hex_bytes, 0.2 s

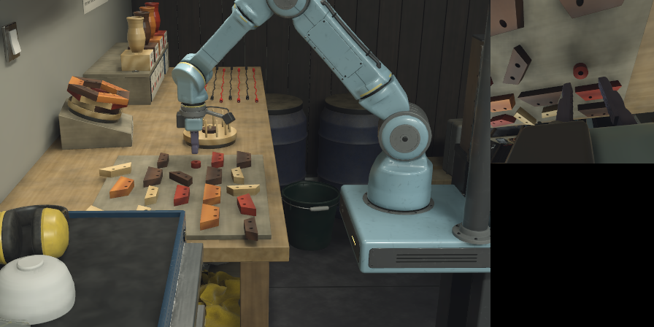R -131 534 1590, 0 100 0, -2 0 100, 36. Camera 603, 0 34 94, 100 0 0

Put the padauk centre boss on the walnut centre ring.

8017EE82A8008008007EB
